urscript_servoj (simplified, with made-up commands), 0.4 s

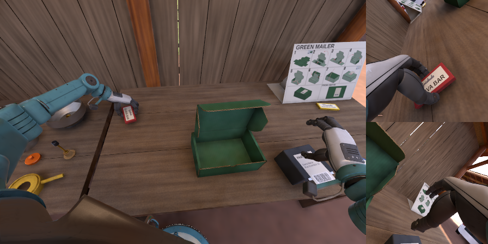R joints 48 73 -67 139 -20 -60 91, 497 -248 980, 67 6 -74, 74 6 67, 78, tips 15 0 124, 21 93 125, 4 94 125. L joints 51 59 -48 60 105 -59 -65, 529 461 805, 0 0 -100, -70 72 0, 51, tips 15 -14 124, 21 -79 125, 4 -80 125. Torso joints 283. Base. Head 20 50. Camera 151 26 1334, 61 22 -77, 34 -94 0
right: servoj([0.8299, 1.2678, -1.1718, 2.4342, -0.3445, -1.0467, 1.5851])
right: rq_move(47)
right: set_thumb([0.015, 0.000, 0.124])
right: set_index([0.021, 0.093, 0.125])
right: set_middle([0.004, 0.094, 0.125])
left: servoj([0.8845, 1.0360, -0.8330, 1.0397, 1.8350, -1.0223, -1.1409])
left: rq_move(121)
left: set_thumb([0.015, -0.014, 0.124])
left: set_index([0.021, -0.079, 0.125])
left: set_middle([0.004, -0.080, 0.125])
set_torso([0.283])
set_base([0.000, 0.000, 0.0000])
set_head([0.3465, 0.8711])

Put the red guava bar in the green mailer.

left: servoj([0.9197, 1.0932, -0.8191, 1.1294, 1.8168, -1.0691, -1.0558])
left: rq_move(160)
left: set_thumb([0.016, -0.024, 0.123])
left: set_index([0.021, -0.071, 0.124])
left: set_middle([0.004, -0.077, 0.125])
